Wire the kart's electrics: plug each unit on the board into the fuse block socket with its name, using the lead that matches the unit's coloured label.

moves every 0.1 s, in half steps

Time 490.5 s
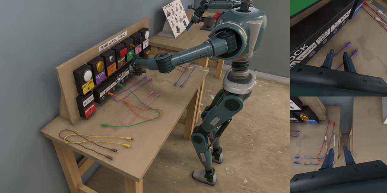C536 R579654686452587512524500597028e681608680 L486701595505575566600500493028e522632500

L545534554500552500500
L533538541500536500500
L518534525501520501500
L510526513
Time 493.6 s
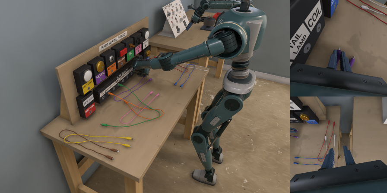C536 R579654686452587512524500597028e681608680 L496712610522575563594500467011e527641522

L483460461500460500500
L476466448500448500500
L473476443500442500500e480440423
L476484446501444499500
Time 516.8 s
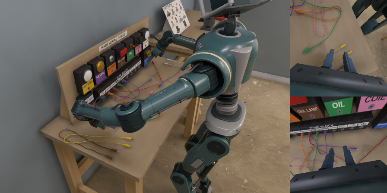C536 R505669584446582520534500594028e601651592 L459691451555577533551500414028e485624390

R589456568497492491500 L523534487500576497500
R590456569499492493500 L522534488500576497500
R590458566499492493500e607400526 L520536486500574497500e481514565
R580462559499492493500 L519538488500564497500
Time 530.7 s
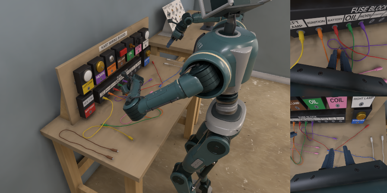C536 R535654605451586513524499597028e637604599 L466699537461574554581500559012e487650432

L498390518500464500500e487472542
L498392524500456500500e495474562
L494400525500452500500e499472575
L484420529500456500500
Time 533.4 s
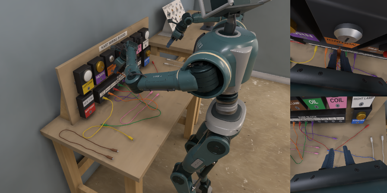C536 R535654605451586513524499597028e637604599 L452670549452584527549500587012e488634461

L489500505
L486498508
L481500509
L479500509
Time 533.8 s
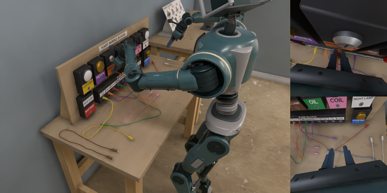C536 R535654605451586513524499597028e637604599 L450670551453584526549500587012e488633463

L479500509
L477500511503500503500
L480500508
hold
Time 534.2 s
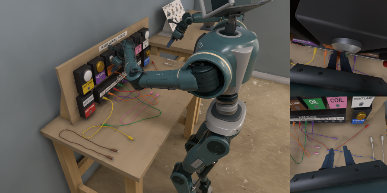C536 R535654605451586513524499597028e637604599 L448670551454585526549500587012e489632464

hold
hold
L493500501
L500500497
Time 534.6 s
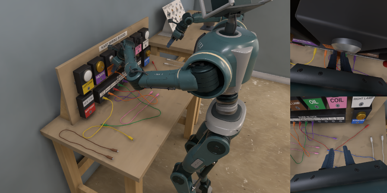C536 R535654605451586513524499597028e637604599 L448670551453585526549500587012e489633464

L502500496e493500487
L503500497
hold
hold
L503500497500500500516
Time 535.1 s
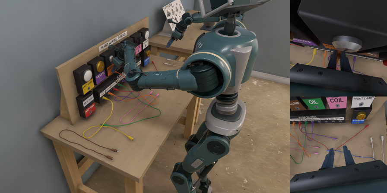C536 R535654605451586513524500597028e637604599 L449671551452583527549500587012e488633462

hold
hold
hold
hold
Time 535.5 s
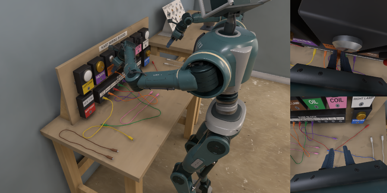C536 R535654605451586513524500597028e637604599 L449671551452583528549499587014e488633462

hold
hold
L500500500
R500502500500502500500
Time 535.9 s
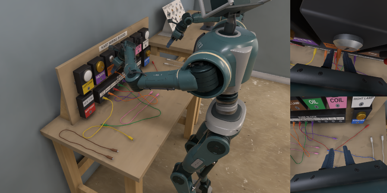C536 R535654605451586513524499597028e637604599 L449671551452583527549500587028e488633462

R496506498500508500500 L503494497
R487514498501518501500 L507486496
R475526496501534504500 L512476486
R463536493503550506500 L516468474
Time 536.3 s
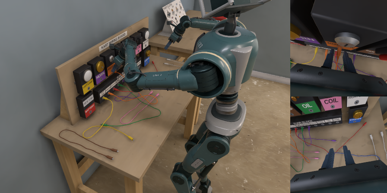C536 R532658605453586521541500591028e633621599 L451667549452583527549500587028e487632461

R454548489503562506500 L516466450499502499500
R448556486504570507500 L511470430499504499500
R445564486504576507500 L504478408499506499500
R447566484507576507500e384588458 L499482394497508497500
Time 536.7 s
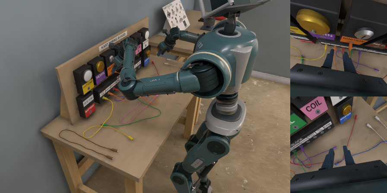C536 R521671602467583545580500560028e612646595 L452661533453584529552500585028e482634447

R450568484508576506500e384572450 L498486387497508497500e481502389
R451570483507576504500e386562440 L496486385500506497500e488496385
R451572480507576504500 L498488384499506496500
R453572479508574503500 L496488385497508497500
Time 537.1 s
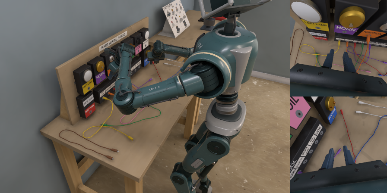C536 R510685599494579561600500510028e587659583 L451658509456585530556500583028e479634424

R455574479508574500500 L496488385497508497500
R460576480507570499500 L496490385500508497500
R468580483506560497500 L496492382500506497500
R479580489504548499500 L496494382499506499500
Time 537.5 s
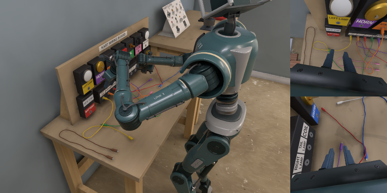C536 R503701595525575562593500463028e566662566 L450656485458585532561500580028e483631399

R493572498501532499500 L496496385497508497500
R501560504500518500500 L496496385497508497500
R503542509 L496494385499506499500
R504524507 L498494387499506499500
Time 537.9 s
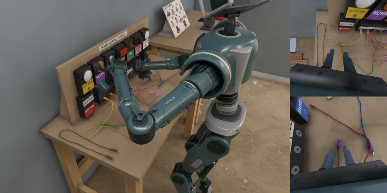C536 R502711596532574559588500452028e559662559 L449655461461586533565500576028e495623376

R501512504 L499496397499506499500
R501506501499500501500 L497496412500506497500
L498498436
L497498459500502500500
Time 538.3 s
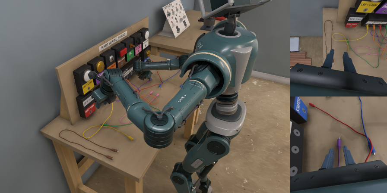C536 R503712596532574559588500452028e559662559 L448654445463586534567500574028e507612363

L499500482
hold
hold
R507506510500500500505
R514516520
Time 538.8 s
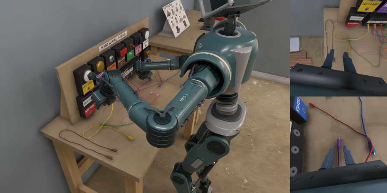C536 R503713596532575559588500452029e560662560 L448654443463586534568500574028e509610362

R520526530500498500500
R519530532
R515526524
R508518517
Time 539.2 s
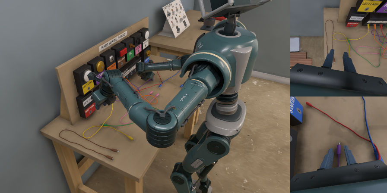C536 R507718602531575559588500453033e563663562 L448654444463586534568500574028e509610362

R503510509
hold
hold
R500502500500500500467
hold
